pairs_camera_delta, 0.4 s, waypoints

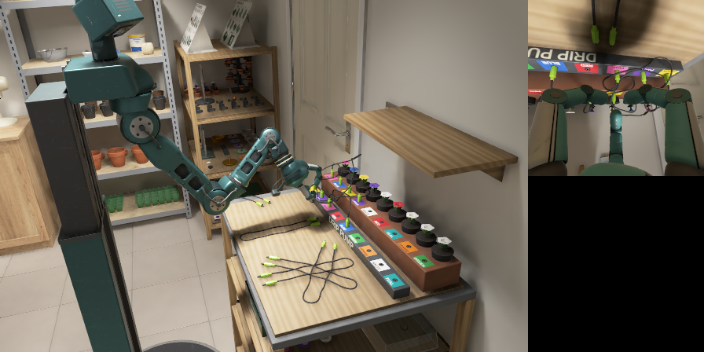R 171 46 1460, 63 50 59, -7 -73 68, 26, tips 0 -21 136, 19 11 136, -19 11 137. Base. Camera 808, -5 -90 -43

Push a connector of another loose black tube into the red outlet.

position x=-11 y=+30 z=-3 rotation rx=-20.8 ry=-19.8 rz=+7.2 grip=+1 thumb thumb_x=+0 thumb_y=+0 thumb_z=+0 index index_x=+0 index_y=+0 index_z=+0 middle middle_x=+0 middle_y=+0 middle_z=+0
